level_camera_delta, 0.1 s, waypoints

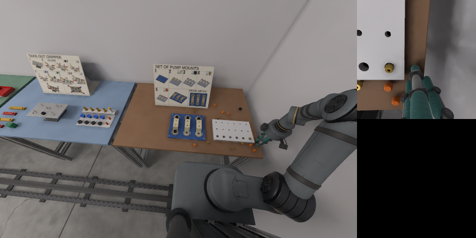R 516 715 301, 0 100 1, 76 0 64, 22. Base. Head 5 56. Camera 1586, 0 83 56, 100 0 0

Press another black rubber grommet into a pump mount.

R500499500500498500499 B500500500 E497500
